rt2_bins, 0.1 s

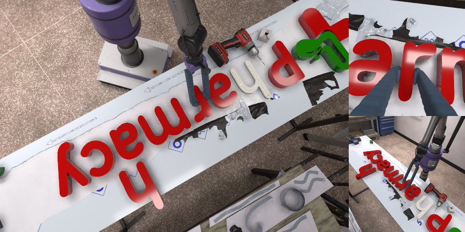R 622 -405 976, 24 -24 -94, -71 -70 0, 37. Camera 574 -728 2131, -5 17 -98, 96 27 0

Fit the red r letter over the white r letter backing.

0 128 128 126 128 128 128 255
